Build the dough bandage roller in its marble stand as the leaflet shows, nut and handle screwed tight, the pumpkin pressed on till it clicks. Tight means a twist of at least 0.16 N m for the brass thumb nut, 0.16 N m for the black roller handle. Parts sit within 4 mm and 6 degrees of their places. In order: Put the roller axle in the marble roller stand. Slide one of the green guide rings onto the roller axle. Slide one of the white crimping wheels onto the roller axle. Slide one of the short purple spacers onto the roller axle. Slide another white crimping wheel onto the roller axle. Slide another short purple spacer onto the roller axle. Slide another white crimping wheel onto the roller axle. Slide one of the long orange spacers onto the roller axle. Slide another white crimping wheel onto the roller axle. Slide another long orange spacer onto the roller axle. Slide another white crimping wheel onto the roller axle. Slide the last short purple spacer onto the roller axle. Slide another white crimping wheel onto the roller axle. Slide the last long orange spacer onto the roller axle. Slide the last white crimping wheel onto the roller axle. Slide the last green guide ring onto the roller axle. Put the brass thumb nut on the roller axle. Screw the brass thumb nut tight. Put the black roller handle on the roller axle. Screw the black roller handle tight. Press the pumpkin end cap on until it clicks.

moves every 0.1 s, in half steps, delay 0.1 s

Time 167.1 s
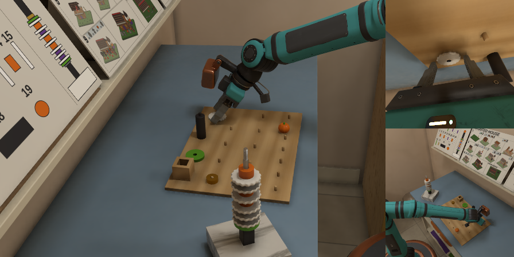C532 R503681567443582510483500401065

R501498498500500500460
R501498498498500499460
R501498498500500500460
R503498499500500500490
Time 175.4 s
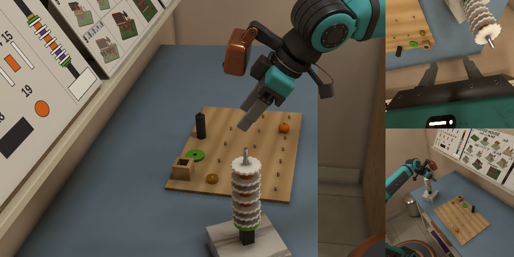C532 R513620456443582509484499401061

R451564617
R452568615
R453572613
R455576610
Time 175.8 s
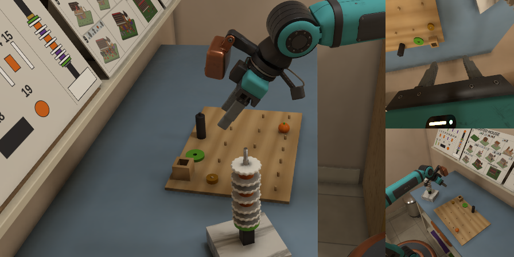C532 R505630475443582509484499401061

R456580608
R457584606
R458584605
R457588602
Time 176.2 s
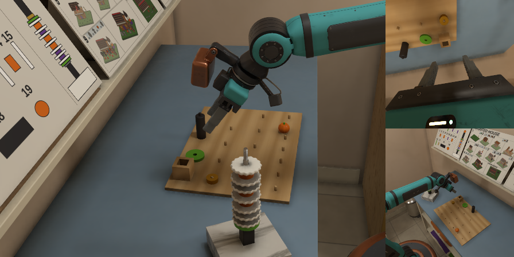C532 R497643493443582509484499401061

R459592598
R461594595
R467594584
R473590569
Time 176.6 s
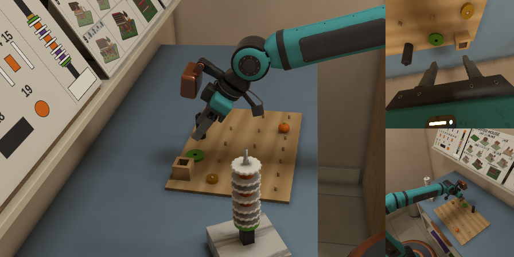C532 R490659510443582509484499401061

R481580547
R491564525
R497542510
R501522503
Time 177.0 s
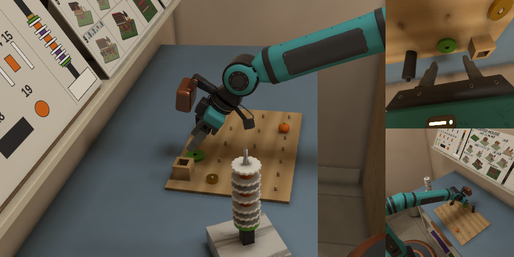C532 R486672517443582509484499401061

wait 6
R501496498
hold
hold
R501504498
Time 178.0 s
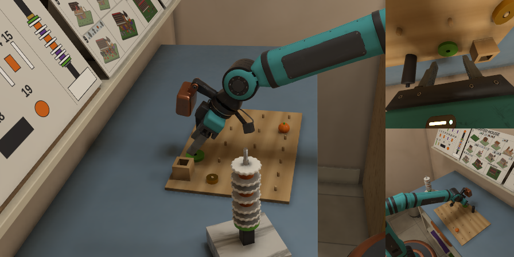C532 R486674517443582509483500401061

R501512498
R501522498
R501528498
R501528498
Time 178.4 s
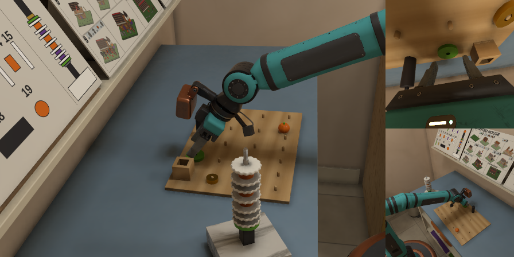C532 R486676517443582509483500401061

R501526498
R503516499
R503508499
hold
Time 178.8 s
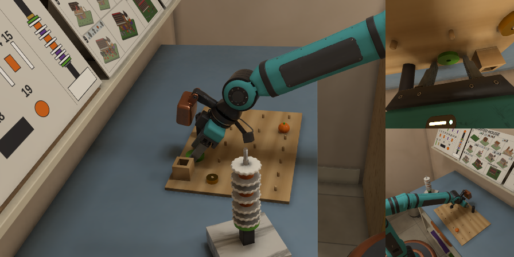C532 R486681517443582509483500401061

R502498501501500498460
R500498500501500498460
R500498500500500500460
R501498498500500500490
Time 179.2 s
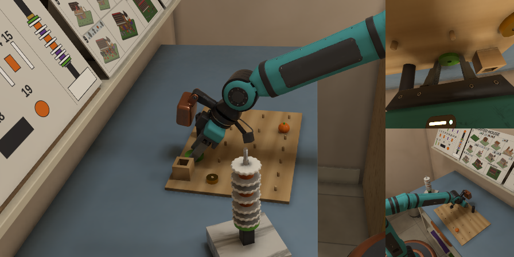C532 R486681517444582510483500401045

R503498499500500500490
R503498499500500500490
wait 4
R502476501
R502450497
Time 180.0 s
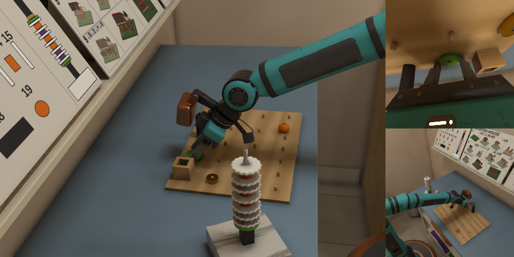C532 R486681517443582509483500401045

R508420477
R515404453
R521398429
R525400413
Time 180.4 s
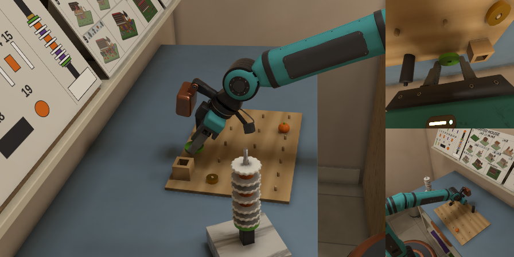C532 R487671514444582510483500401045

R529402406
R530406402
R531408400
R532408398
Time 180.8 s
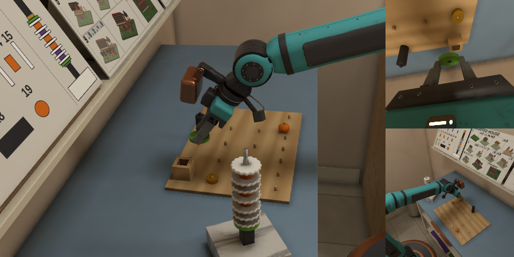C532 R491655500443582510483500401045

R532410397
R532410397
R531412396
R531412396
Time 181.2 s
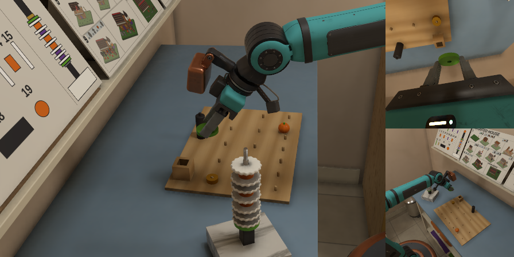C532 R497640483443582510483500401045

R532414394
R532418394
R534422391
R534430386
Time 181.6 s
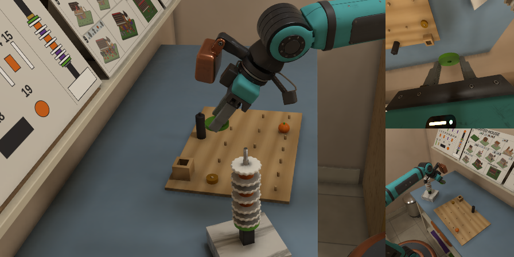C532 R502626465443582510483500401045

R536440383
R535454380
R533472388
R531488400
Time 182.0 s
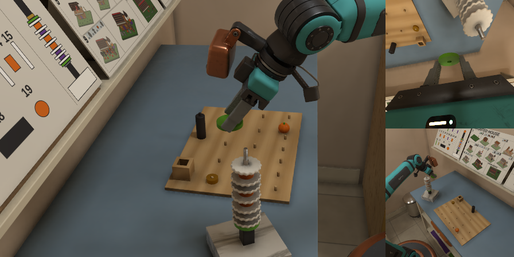C532 R507615446443582510483500401045

R523500421
R519506442
R510504466
R506502485
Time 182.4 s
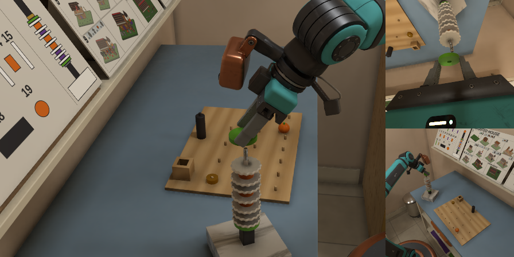C532 R512614432443582510483500401045

hold
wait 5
R503498502
hold
hold
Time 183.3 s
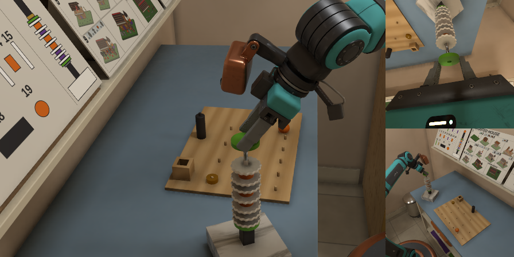C532 R512615430444582510483500401045

R503502502
R503508502
R503518502
R502524501
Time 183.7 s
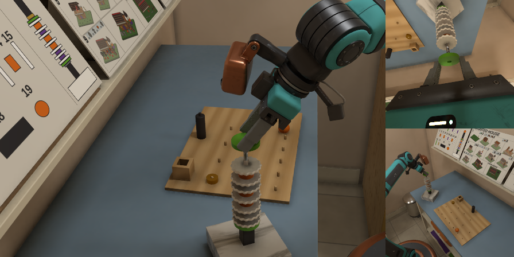C532 R512615430444582510483500401045

R502530501
R503530499
R503530499
R503530499
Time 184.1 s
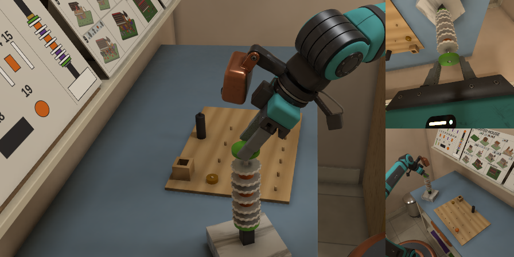C532 R512620430444582510483500401045

R502526501
R502520501
R502512501
hold
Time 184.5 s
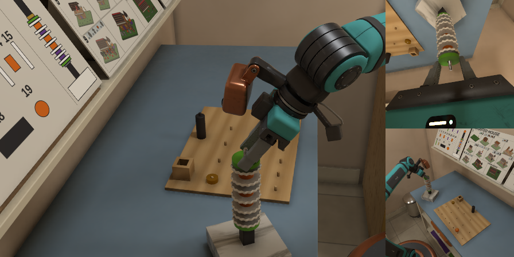C532 R512625430444582510483500401045

hold
hold
R502498501500500500515
hold
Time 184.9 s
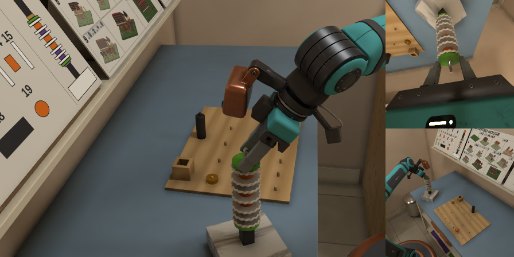C532 R512626430443582510483500401045

hold
hold
R510488499
R522472498
R538454505498496499500
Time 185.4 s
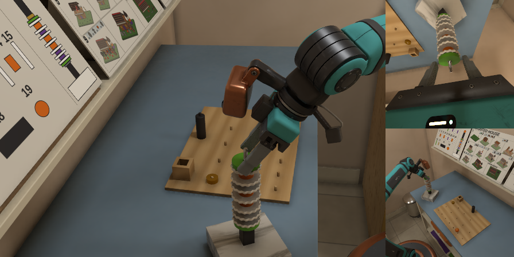C532 R513625430444582510483500401060

R554440523498490495500
R554454551498480487500
R542486581499468481500
R522524600499460477482
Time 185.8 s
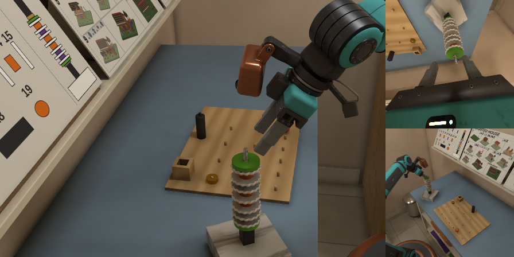C532 R520618434446584505490500400060

R506550609500458475500
R493564606502458476500
R484570603505458475500
R475576598506458476500
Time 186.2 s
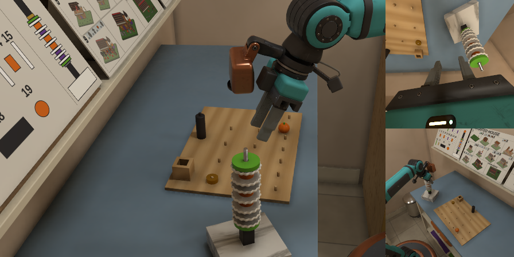C532 R521626452459591494515500401042

R466580593507456474500
R459584589509456475500
R452584586511456476500
R450588582512458479500
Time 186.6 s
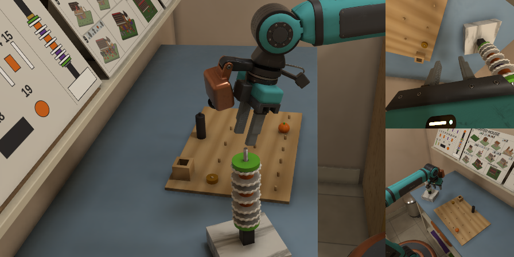C532 R515639468475596489539500408042

R446590580512458479500
R445594577514458478500
R446598575516458479500
R452598569517460482500
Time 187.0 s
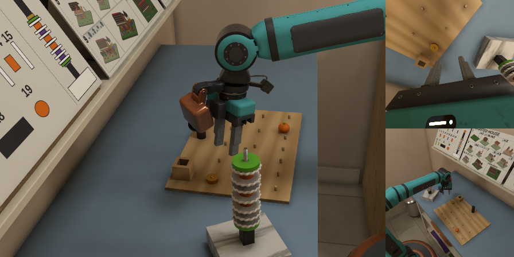C532 R505655481489599491560500420042

R462596556515466485500
R473582540513474489500
R486568522508482493500
R495546509505488496500
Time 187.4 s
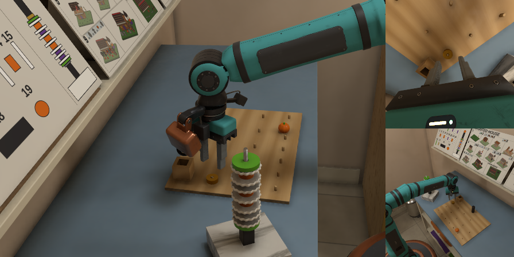C532 R499671490499600498574500433042

hold
hold
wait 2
R503504499
R503512499
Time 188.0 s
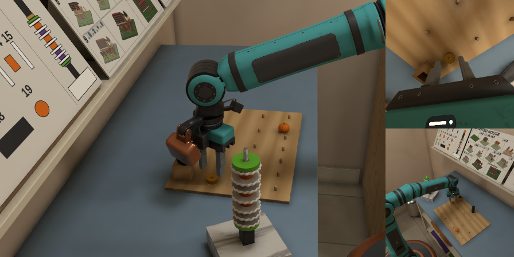C532 R498675491500600500577499436042

R503522499502500501500
R500528500
R500530500
R500526500
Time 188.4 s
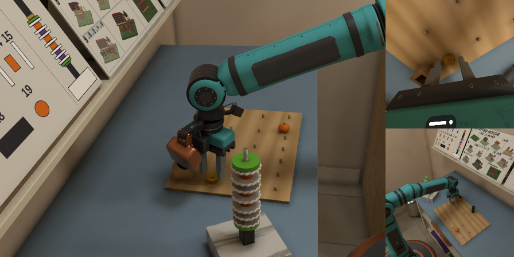C532 R498678490500600500577500436042

hold
R503506499
hold
R503498499500500500460
